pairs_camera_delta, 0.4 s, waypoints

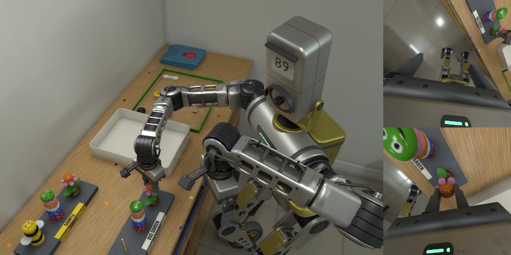R -145 208 1152, -1 73 69, -75 -46 47, 33. L 59 179 785, 0 73 69, -33 -65 69, 110. Base. Camera 1069, 1 -73 -69

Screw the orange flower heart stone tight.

R: position x=+0 y=-1 z=-1 rotation rx=+0.0 ry=+0.3 rz=+0.3 grip=+11 | L: position x=+0 y=+0 z=+0 | base forward=+0 left=+0 turn_left=+0.0
